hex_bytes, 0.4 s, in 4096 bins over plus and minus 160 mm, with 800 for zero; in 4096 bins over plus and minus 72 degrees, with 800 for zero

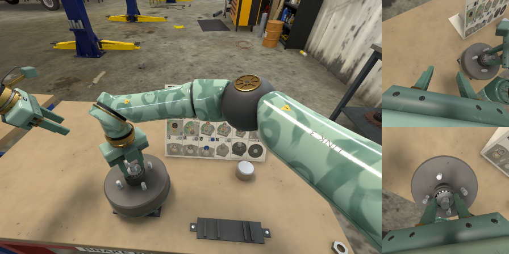R -173 449 315, 1 100 -1, 76 -1 66, 40. L -380 344 390, 38 86 33, 64 1 -77, 56. Base. Head -12 42. Camera 1426, 0 67 74, 100 0 0

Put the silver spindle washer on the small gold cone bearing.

8017FD7B280080080080A8008008008008008007E0800800800800800
